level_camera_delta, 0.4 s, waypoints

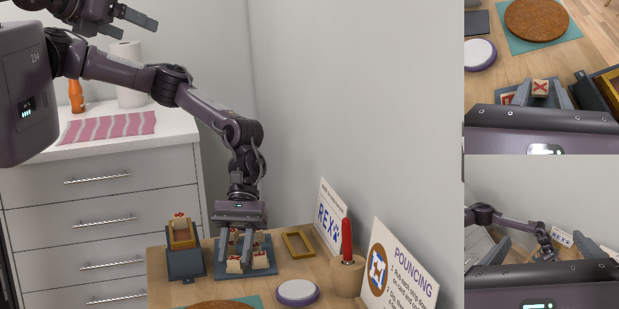R -201 144 1278, 69 49 53, 67 -16 -73, 110. L -56 621 1242, -21 70 -69, -96 -1 29, 38. Base. Camera 658, -3 31 95, 100 10 0

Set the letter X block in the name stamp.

R500500500500500500500 L500497501500500500462 B500500500
